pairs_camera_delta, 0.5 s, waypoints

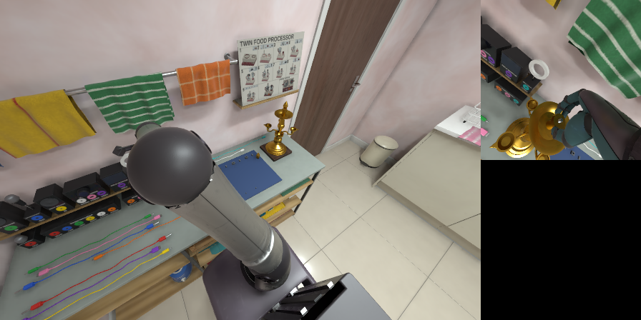R -352 0 698, 0 68 73, -57 -60 56, 23, tips 15 28 124, 24 65 125, 6 66 125, -10 40 61, -21 39 56. Base. Camera 1656, 0 -68 -74

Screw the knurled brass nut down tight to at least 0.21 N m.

position x=+0 y=-1 z=+0 rotation rx=+0.1 ry=+43.2 rz=+46.2 grip=-15 thumb thumb_x=+1 thumb_y=+19 thumb_z=-6 index index_x=-2 index_y=-9 index_z=-2 middle middle_x=+0 middle_y=-9 middle_z=-3 ring ring_x=+0 ring_y=+1 ring_z=-4 little little_x=+0 little_y=+1 little_z=-3 | base forward=+0 left=+0 turn_left=+0.0
